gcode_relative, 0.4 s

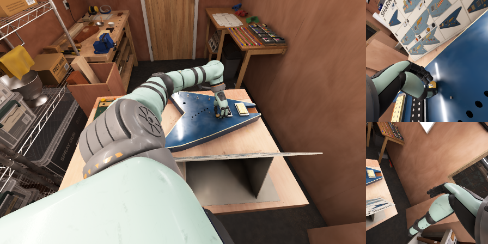R 341 37 574, 0 0 -100, 100 0 0, 81, tips 13 -10 103, 18 89 104, 3 90 105. L 441 440 61, -1 0 -100, 0 100 0, 19, tips 14 -23 105, 21 -54 106, 5 -54 105. Base. Head 60 49. Camera 33 70 605, 32 57 -75, 87 -50 0

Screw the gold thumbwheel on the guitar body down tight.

T1 G91 G1 X0.0 Y0.4 Z0.0
T2 G91 G1 X-0.2 Y1.0 Z-1.0 A0.6 B0.3 C47.7 S22.0
T2 M100 (thumb) -1.6 0.4 0.1
T2 M100 (index) -1.0 -1.4 0.0
T2 M100 (middle) 0.0 -1.5 -0.3
